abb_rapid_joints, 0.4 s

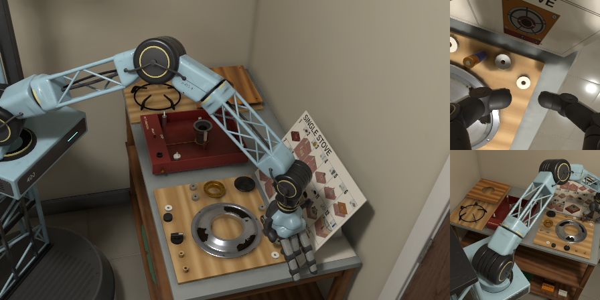R joints -23 60 -27 70 28 56 28, 888 122 60, 1 0 -100, 81 -59 1, 33, tips 0 -29 158, 30 125 157, 0 27 160, -30 125 157. Torso joints 482. Base. Camera 999 -851 1247, -23 72 -65, 93 37 8
MoveAbsJ [-23.2,59.7,-27.4,70.4,28.5,56.0,28.1], vmax, fine, tool0;
g_MoveTo 33.4;
Set_thumb [0.0,-29.4,158.1];
Set_index [30.3,124.7,156.8];
Set_middle [0.0,27.4,159.8];
Set_ring [-30.3,124.6,156.8];
Set_torso [481.8];
Set_base [0.0,0.0,0.0];

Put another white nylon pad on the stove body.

MoveAbsJ [-22.9,60.9,-27.0,70.2,28.7,55.1,28.1], vmax, fine, tool0;
Set_thumb [0.0,-29.0,157.7];
Set_index [30.3,124.5,157.7];
Set_middle [0.0,27.5,159.7];
Set_ring [-30.3,124.5,157.7];
